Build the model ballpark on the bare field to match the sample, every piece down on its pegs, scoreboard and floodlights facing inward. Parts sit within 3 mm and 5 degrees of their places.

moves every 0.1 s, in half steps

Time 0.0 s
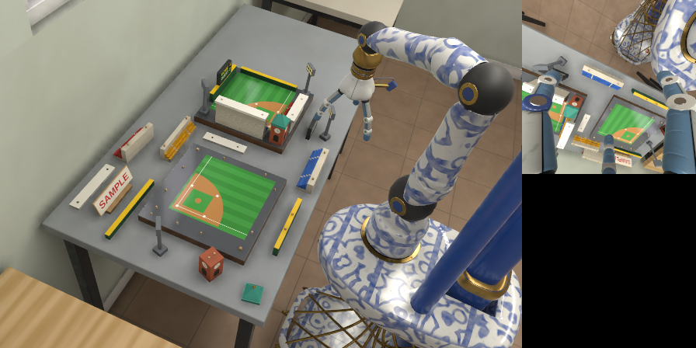C548 R584711497500600500456500410142t500418647i571541647m429541647e621627427

hold
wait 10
R500502500e498490502
Re495480505
Re495470507
Re495466509
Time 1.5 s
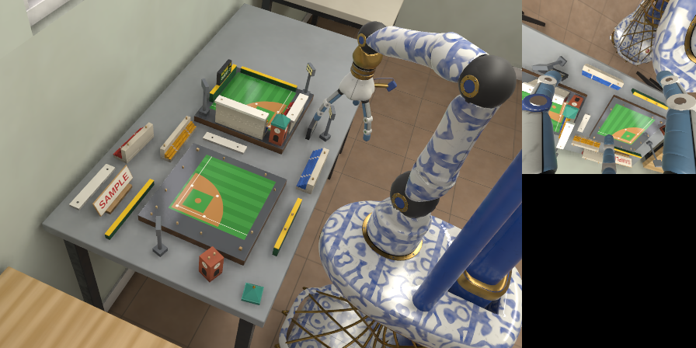C548 R584711497500600500456500410142t500418647i571541647m429541647e620624428

Re492462511
Re492462511
R500498500e492464511
Re495472509
Re495480505
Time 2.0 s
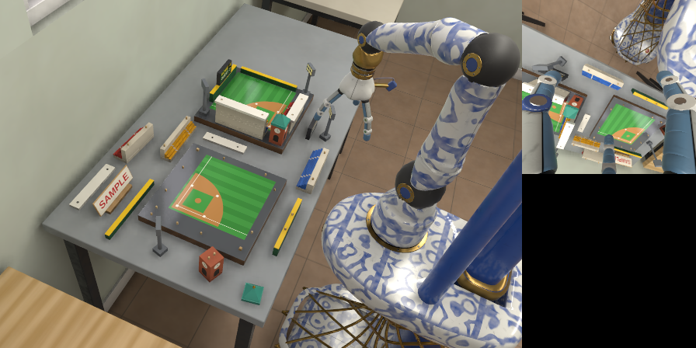C548 R584711497500600500456500410142t500418647i571541647m429541647e618614431

hold
hold
hold
hold
R498500498500502500500
R488510488500512500500t500506500i495497500m505497500
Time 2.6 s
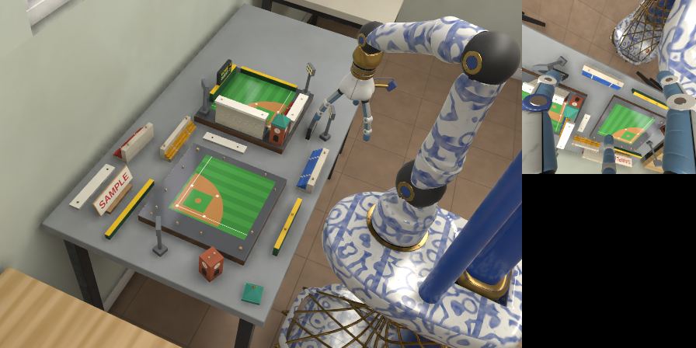C548 R584711497500600500456500410142t500418647i571541647m429541647e617614431

R473522478502524500500t500512500i490494500m510494500
R459536464502538498500i490494500m510494500
R448546454502550498500t500509499i491495499m509495499
R445552446502554498500t500506500i491495500m509495500
R446554442502554498500t500505500i490495500m510495500
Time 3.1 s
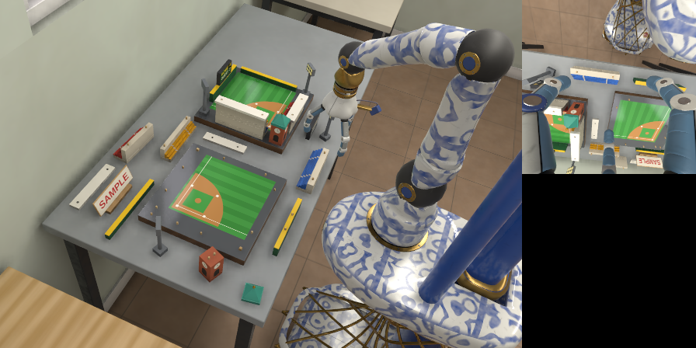C548 R573721487502600502427503432117t500433646i557533647m443533647e614614433

R446554438502554498500t500506500i490494500m510494500
R449554434500554498500t500507500i490494500m510494500
R451552432500554500500t500508500i490494500m510494500
R455554433500554500500t500508500i490494500m510494500
R458556431500554500500t500508500i490494496m510494496
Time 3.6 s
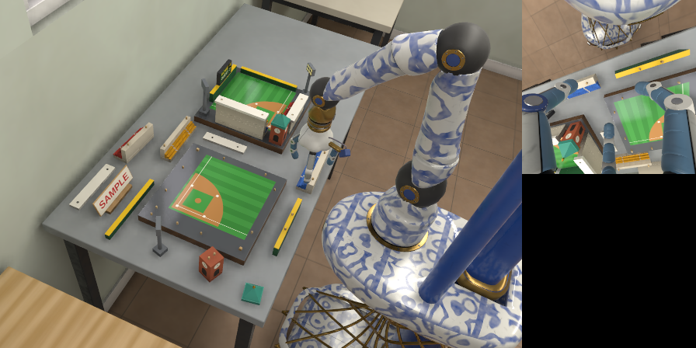C548 R560736470505600502403506475087t500443647i543524647m458524647e605615438

R460558429500552498500t500508500i490494492m510494492
R464558428500552498500t500509500i490494488m510494488
R470560429498552500500t500509498i490494489m510494489
R473562433498550500500t500512493i490495493m510495493
R478564440498546500500t500512489i491495497m508495497
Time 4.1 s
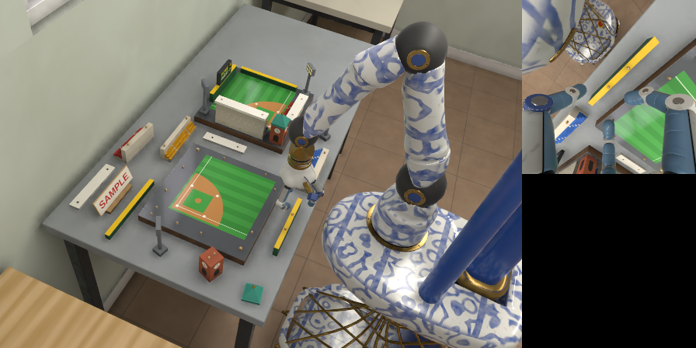C548 R551752451508600499403508521053t500457644i527515633m473515633e588620443

R484556455498534500500t500512488i497499499m503499499
R492544473498522500500t500511492i497498500m503498500
R496526487t500508496m502499500
R499510496500504502500t500507499
Rt500496503i497498499m503498499
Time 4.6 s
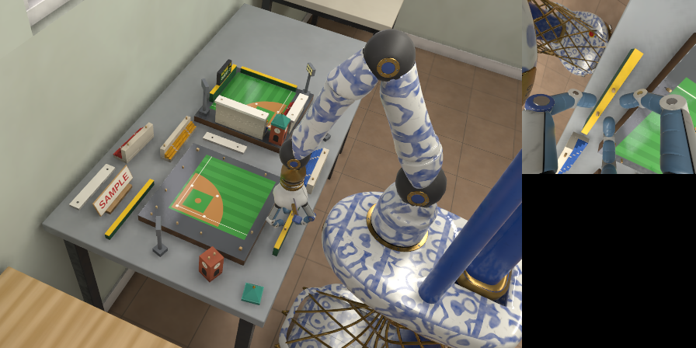C548 R549762444508600497408509539035t500473633i521512633m479512633e577625443

Rt500501500i490494494m510494494
R500500502t500498499i500500499m499500500
R501508506t500504498i501501501m499501501
R502516512t500504499i505503503m495503503
R502524514
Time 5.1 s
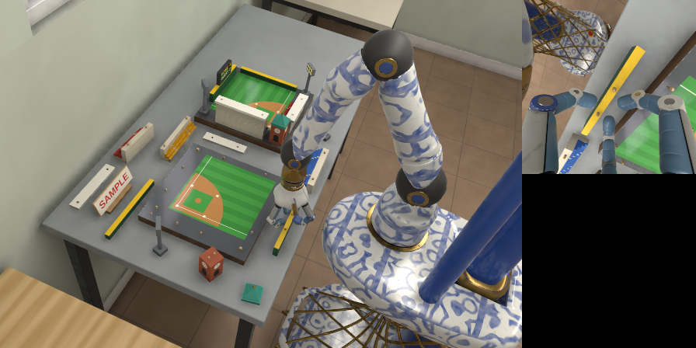C548 R549764445508600497408509539031t500474633i519511632m481511632e575626444

R502528512t500502500
R501530506
R500530502500500502500
R500528498
R502522500
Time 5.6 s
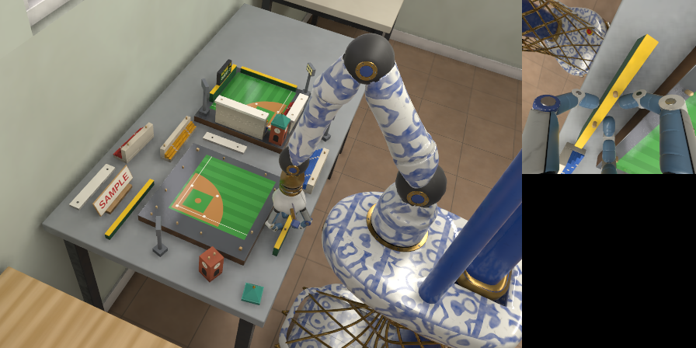C548 R549771447508600496408508539031t500476633i520512633m480512633e568631446

R500514500
R500508500
R500504500
hold
hold
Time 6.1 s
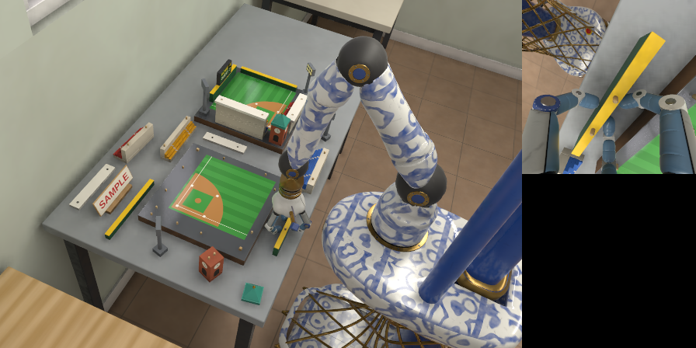C548 R549774447507600497408508539031t500476633i520512633m480512633e566632447

hold
Rt500506500i495497500m505497500
Rt500511500i490494500m510494500
Rt500512500i490494500m510494500
Rt500500499i499499499m501499499
Rt500500497i499498496m501498496
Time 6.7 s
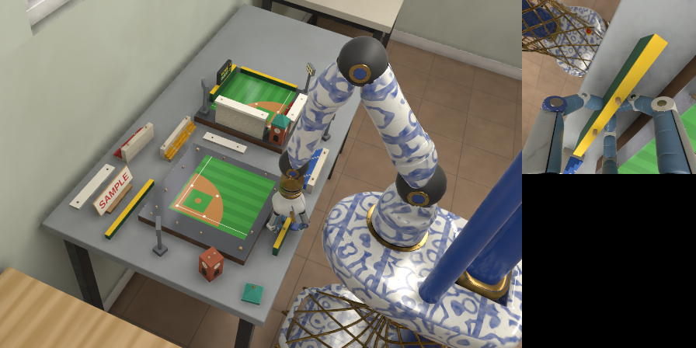C548 R549774447507600497408508539018t500482634i514509633m486509633e566632447

Rt500502495i497496494m503496494
Rt500504496i497496496
Rt500506497i496496498m504496498
Ri497496499m502496499
Ri498496499
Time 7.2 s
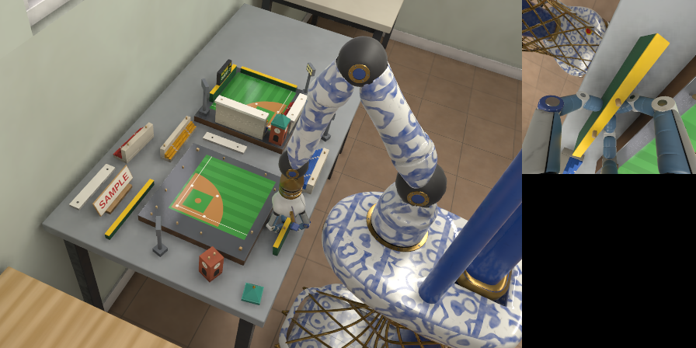C548 R549774447507600497408508539015t500482631i512508631m488508631e566632447

hold
R497484504500504500500t500505498i496497497m504497497
R495460509500508500500
R486440524502522502500
R475432545502540502500
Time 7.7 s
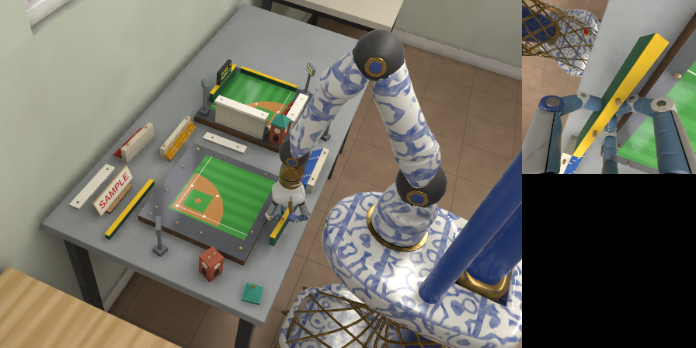C548 R547765450506600497413507549014t500482632i510509630m490509630e573628446

R465438562502554502500i499496498m501496498
R459450573502562502500
R456464577504566503500
R456474578504568503500
R454482580504570503500
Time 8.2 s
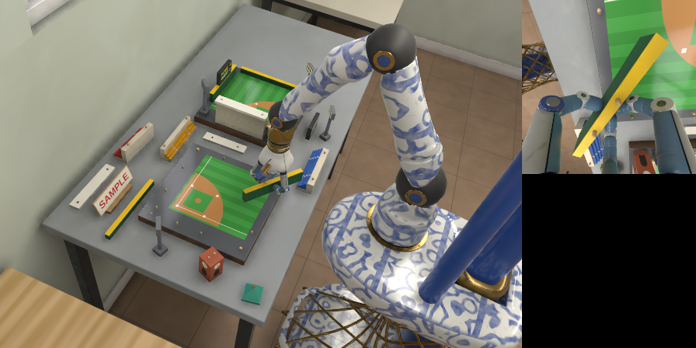C548 R536754470501600496455504589014t500482632i510508630m490509630e578625448

R454488582506570501500
R454496580506570501500
R454504580506570501500
R456514578506568501500
R457526575506564501500t500505497i500495499m500495499
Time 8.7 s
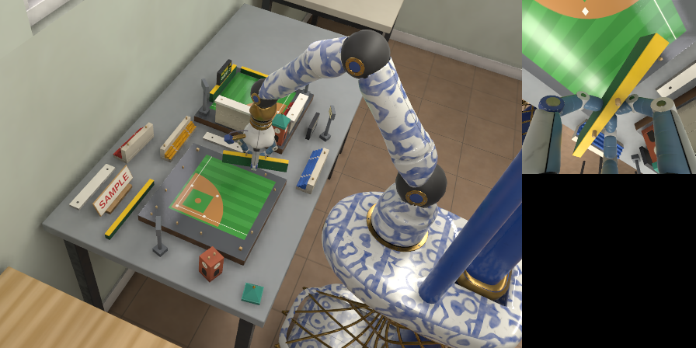C548 R524755491500600500517500599014t500482632i510508630m490509630e569632453

R465536562506552501500
R478544541504534501500
R489536521504518501500
R497518508
R500504500
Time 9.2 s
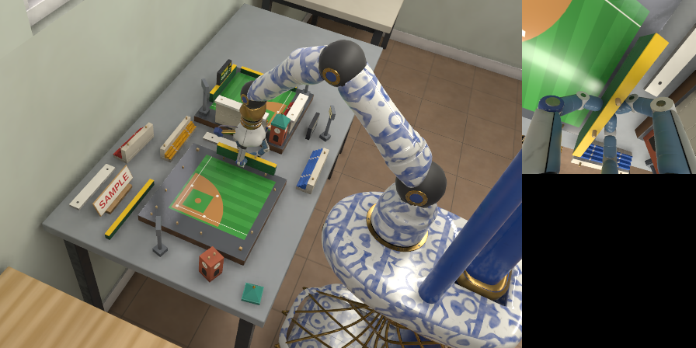C548 R520763499501600502538498592014t500482632i510508630m490508630e560642457

R500500498500500500500
R500500498
hold
R500500500
R498504502
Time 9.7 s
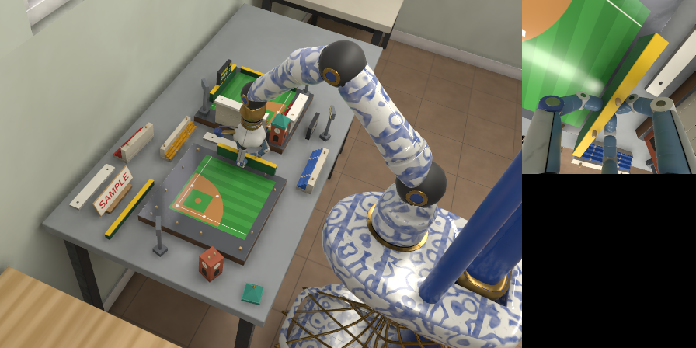C548 R520763498501600502538498592014t500482632i510508630m490508630e560642457

R496508501
R498510502
R500510500
R500510500
R500510500
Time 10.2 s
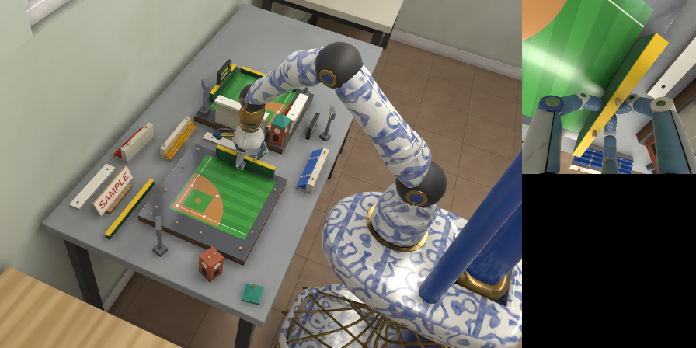C548 R519766498501600502538498592014t500482632i510508630m490508630e558643458

R500510500
R502512500t500506496i501495499m499495499
R500512500
R500498500
hold
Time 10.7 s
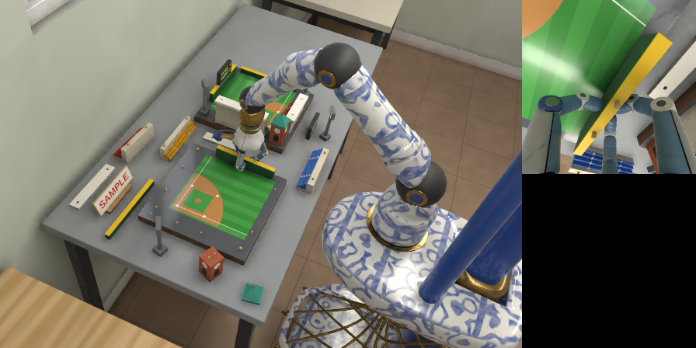C548 R519767498501600502538498592014t500482631i510508630m489508631e558644458

hold
hold
hold
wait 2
R500502502499502494500
R500504502497504490500
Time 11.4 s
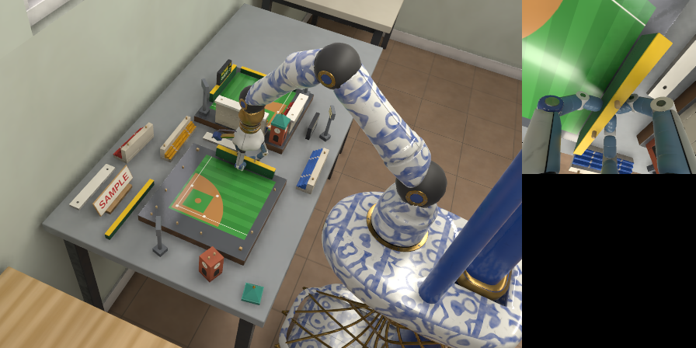C548 R519767499502600502539498592014t500482631i511508631m489508631e557645458

R500506502
R500506500498500498500
R500506500
R500506500
hold
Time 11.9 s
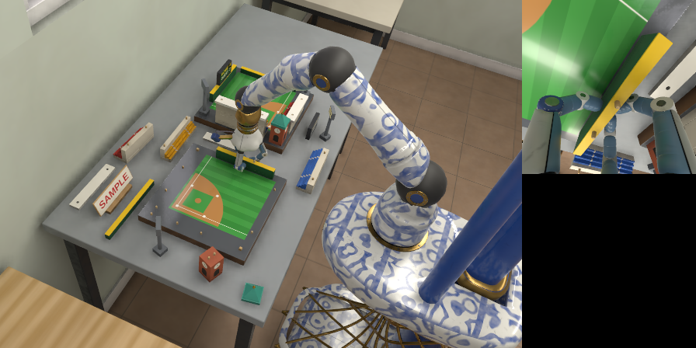C548 R519768499506600500539497592014t500482631i511508630m489508630e556647458

R500500500
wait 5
Rt500503499i501498500m500497500
R500502500t500499500i499500500m501500500
Ri501501500m499501500
Rt500498500i502501500m498501500
Rt500498500i503501500m497501500
Rt500497500i503501500m496501500
Rt500495500i507503501m493503501
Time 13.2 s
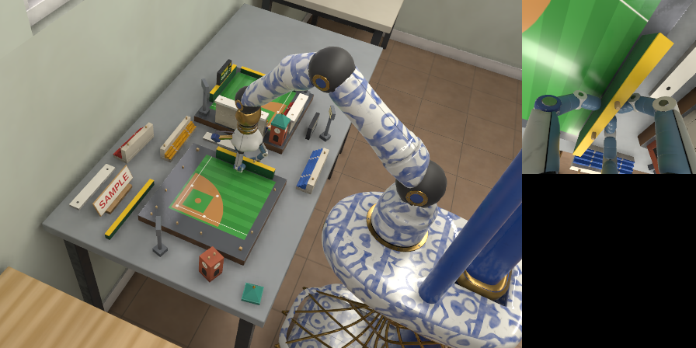C548 R519769499506600500539497592019t500479632i512509630m488509631e556647458

Rt500497501i507503502m493503502
Rt500499501
R500494500500502500500t500500501i504501501m496501501
R504472501500506500500t500494501i507503501m493503501
R512446500500516500500t500490503i511506505m489506505
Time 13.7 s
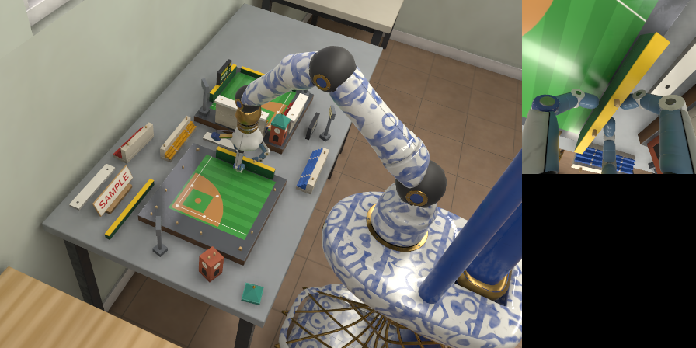C548 R519766499506600500541497591033t500475633i521512632m479513632e556646458

R528432500500536502500t500487508i515508511m487507510
R544432502500558502500t500484513i516509513m487507512
R558444504500574502500t500487510i513507509m488507509
R564460503500582502500m492505505
R570476502502584500500t500496501
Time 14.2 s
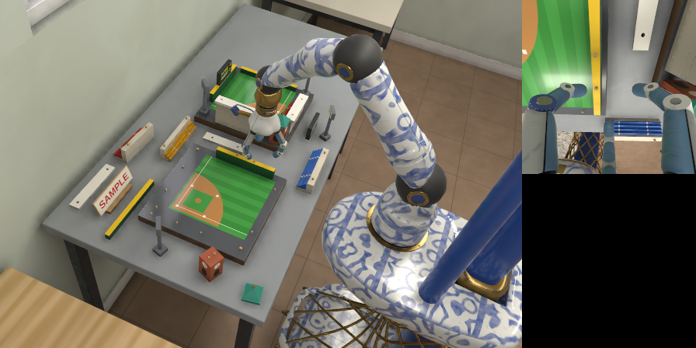C548 R530752499503600499577499564074t500455646i540523646m462522645e566634452

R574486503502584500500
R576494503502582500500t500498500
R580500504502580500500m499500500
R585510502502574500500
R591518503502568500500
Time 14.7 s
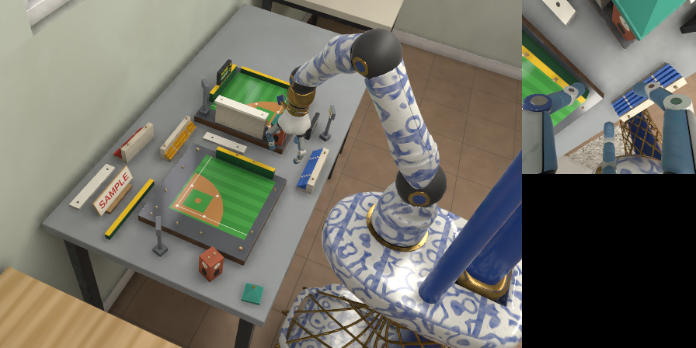C548 R552750500500600499599500487080t500452646i542524646m459524646e573628449

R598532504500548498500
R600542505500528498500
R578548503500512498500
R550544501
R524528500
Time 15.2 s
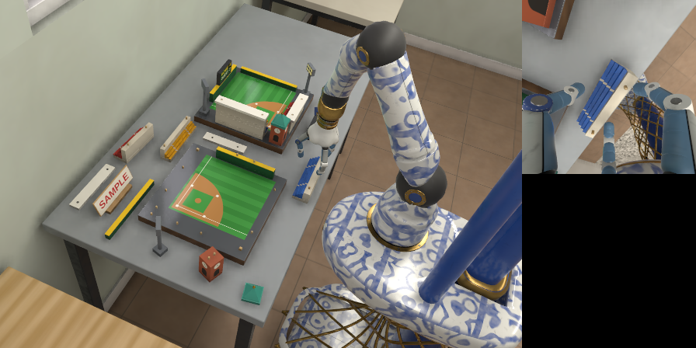C548 R572759502500600500593500462080t500452647i542524646m458524646e576629458

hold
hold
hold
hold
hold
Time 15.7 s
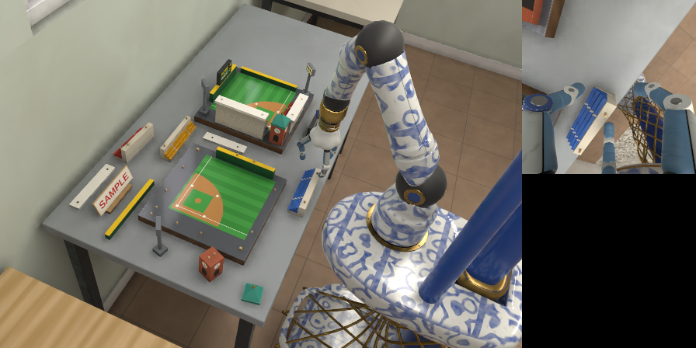C548 R574762501500600500593500463080t500452647i542524646m458524646e576630459

hold
R497492495500480500500
R493484491500458500500
R492482487500434502500
R490484484500416500500
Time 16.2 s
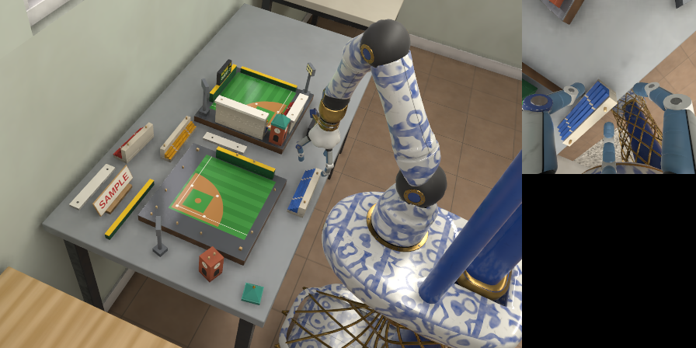C548 R573760500500600500598500482080t500452647i542524646m458524646e579627457

R488486482500406500500
R489490480500402500500
R488492482500402500500
R488492482498402500500
R487494480498404500500
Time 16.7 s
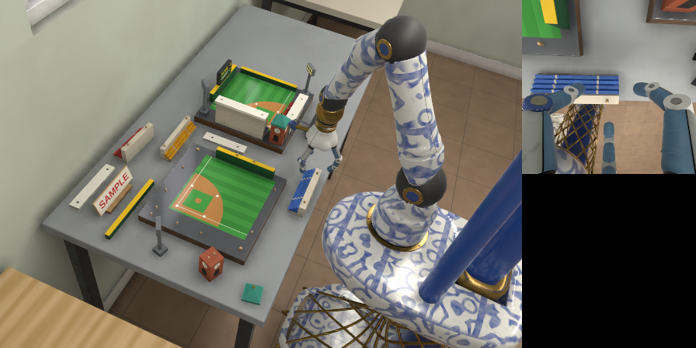C548 R570757495500600500571500571080t500452647i542524646m458524646e585624456

R489496480498404500500
R488498482500402500500
R486498482500402502500
R486498482498404502500
R489500480498404500500
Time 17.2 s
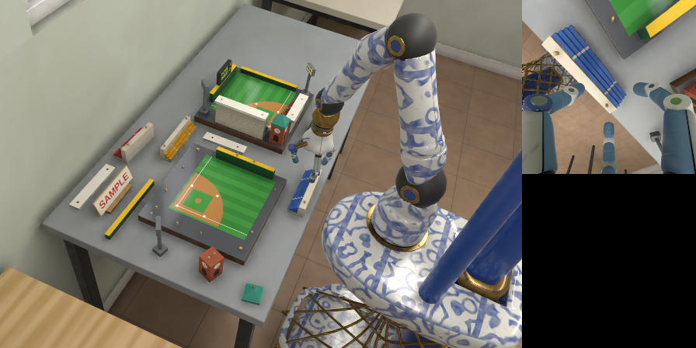C548 R567756490500600500490500599080t500452647i542524646m458524646e590622456

R489504480500402500500
R489506480500402500500
R488510482500406500500
R488516484498412500500
R492522487498432500500
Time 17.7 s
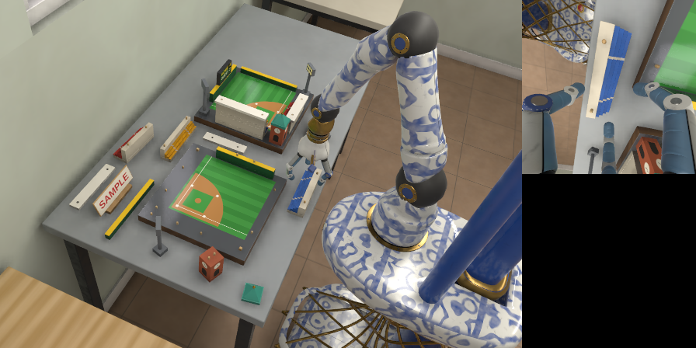C548 R564758485500600500417500556080t500452647i542524646m458524646e591623459

R493524491500454500500
R497516495500476500500
hold
hold
hold
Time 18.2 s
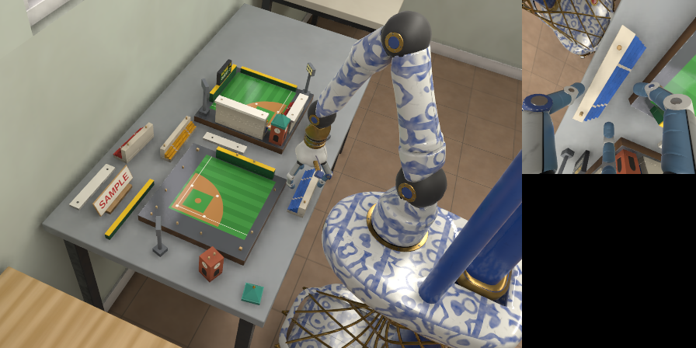C548 R563762484501600500407501537080t500452647i542524646m458524646e589625462

hold
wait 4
R497508492
R494516485502500500500
R494522485
R497526492
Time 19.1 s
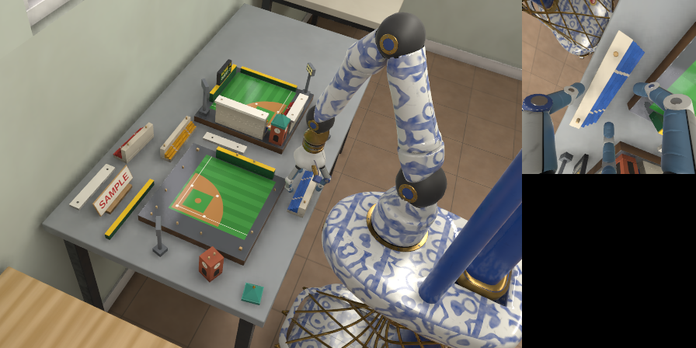C548 R562764482500600501407500537080t500452647i542524646m458524646e586626462

R499530496
R500530498
R500526500
R500522500
R500516500
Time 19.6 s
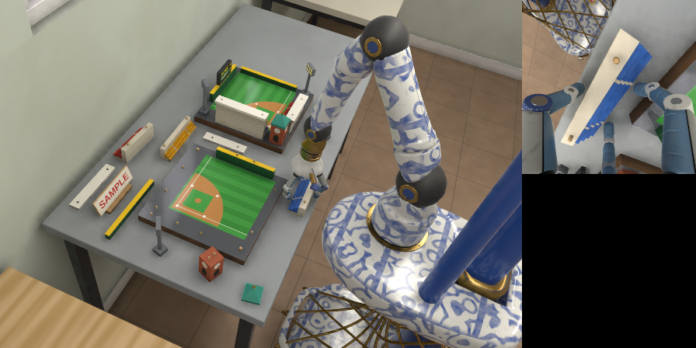C548 R562772481501600501407500537080t500452647i542524646m458524646e580631466

R500508500
R500502500
hold
R500500500
hold
Rt500503500i498499500m502499500
R500502500t500508495i493496495m507496495
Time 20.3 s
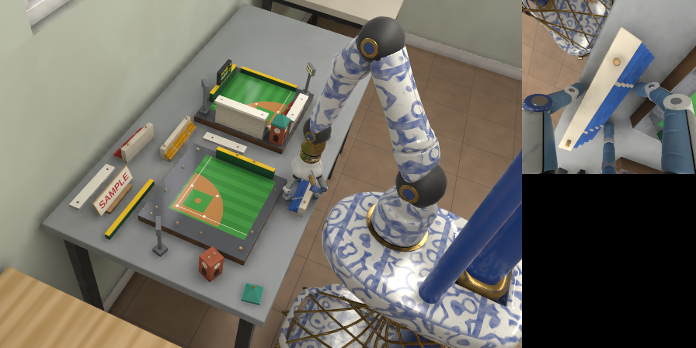C548 R562773481500600501407500537078t500454646i541523646m459523646e579632467

Rt500512491i490494491m510494491
Ri493496494m506496494
R500500500t500502500i499499500m501499500
Rt500505502i497497502m503497502
Rt500507502i493494501m507494501
